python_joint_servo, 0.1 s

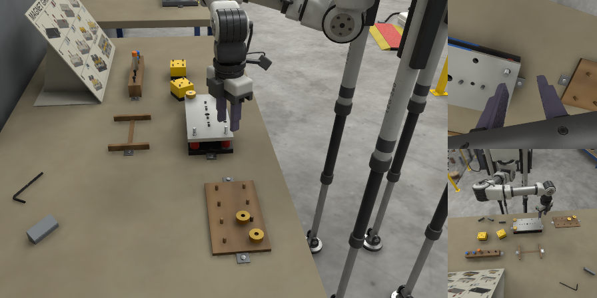R joints 25 101 -85 119 -77 89 66, 577 246 100, 0 0 -100, -48 88 0, 40. Torso joints 619. Base. Camera 688 1062 608, -10 -81 -58, -99 11 2
arm.servo_j([0.433, 1.769, -1.483, 2.083, -1.352, 1.547, 1.151])
arm.gripper.move(0.040)
torso.move(0.619)
base.move(0.000, 0.000, 0.000)

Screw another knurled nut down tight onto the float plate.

arm.servo_j([0.302, 1.745, -1.487, 1.991, -1.374, 1.575, 0.747])
